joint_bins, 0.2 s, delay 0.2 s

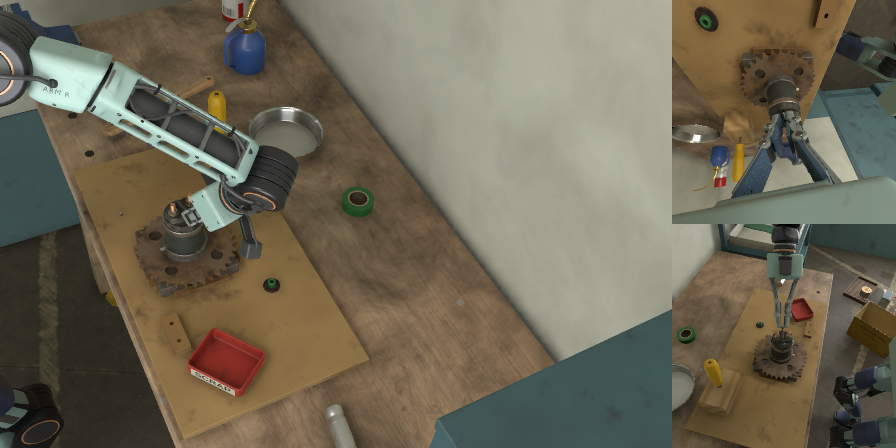R joints -10 34 -36 94 46 90 34, 477 20 162, -17 59 -79, -96 -28 0, 8. Torso joints 356. Camera 225 -786 1125, 35 55 -76, 89 -46 8

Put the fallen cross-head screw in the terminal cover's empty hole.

128 129 128 128 128 127 127 0 128
